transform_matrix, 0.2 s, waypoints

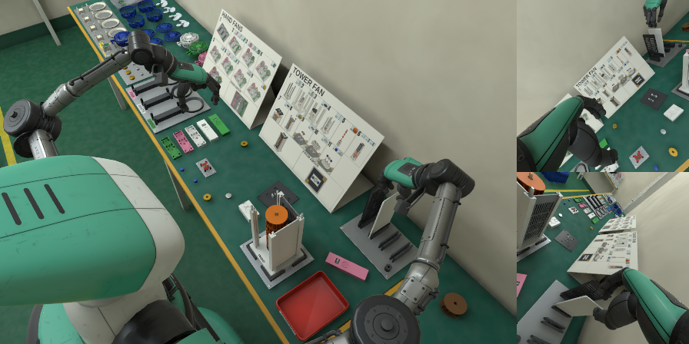R 672 -154 237, 21 -3 -98, 15 99 0, 20, tips 15 29 125, 23 65 125, 6 64 126, -10 40 66, -22 39 60. L 454 357 336, 0 0 -100, -95 31 0, 66, tips 15 -6 124, 24 -87 125, 6 -87 125, -10 -40 66, -21 -39 60. Base. Camera 102 -333 985, 38 48 -79, 76 -65 -4
right matrix: -0.967 0.148 0.208 0.672 0.145 0.989 -0.029 -0.154 -0.210 0.003 -0.978 0.237; gripper: 0.020; thumb: 0.015 0.029 0.125; index: 0.023 0.065 0.125; middle: 0.006 0.064 0.126; ring: -0.010 0.040 0.066; little: -0.022 0.039 0.060
left matrix: -0.308 -0.951 0.004 0.454 -0.951 0.308 0.002 0.357 -0.003 -0.003 -1.000 0.336; gripper: 0.066; thumb: 0.015 -0.006 0.124; index: 0.024 -0.087 0.125; middle: 0.006 -0.087 0.125; ring: -0.010 -0.040 0.066; little: -0.021 -0.039 0.060
base: 0.000 0.000 0.000

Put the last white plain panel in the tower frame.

right matrix: -0.967 0.150 0.208 0.673 0.147 0.989 -0.030 -0.153 -0.210 0.002 -0.978 0.236; ring: -0.009 0.040 0.065; little: -0.021 0.040 0.059
left matrix: -0.308 -0.951 0.004 0.454 -0.951 0.308 0.002 0.357 -0.003 -0.003 -1.000 0.335; thumb: 0.015 -0.007 0.124; little: -0.021 -0.039 0.059
